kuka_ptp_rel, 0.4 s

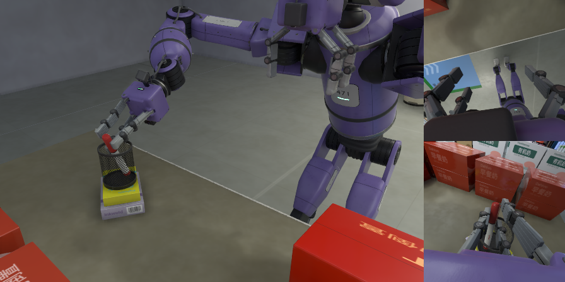R joints 83 98 -62 121 18 -33 -96, 707 -275 181, 91 18 -38, 20 -98 0, 19. L joints 149 69 -84 108 123 -97 73, 484 69 328, 0 0 -100, 0 -100 0, 128. Torso joints 382. Camera 1090 379 530, -66 -60 -44, -67 75 -1

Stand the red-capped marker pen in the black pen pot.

R: PTP_REL {A1 -0.53, A2 -0.05, A3 0.28, A4 -0.01, A5 -1.08, A6 0.16, A7 1.03}
R: GRIP(28.9)
